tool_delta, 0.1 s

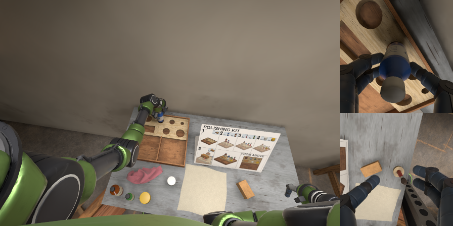R 501 726 11, 11 98 -15, 11 -16 -98, 53, tips 0 -36 146, 12 34 146, -12 34 146. L -66 917 549, -1 100 0, 76 1 65, 36, tips 0 26 145, 12 -27 146, -12 -26 146. Base. Camera 1022, 0 85 53, 100 0 0

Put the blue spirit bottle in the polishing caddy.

R500500500500500500501t500500500i500500500m500500500 L499500506501501500485t500487497i500513497m500509498 B500500500
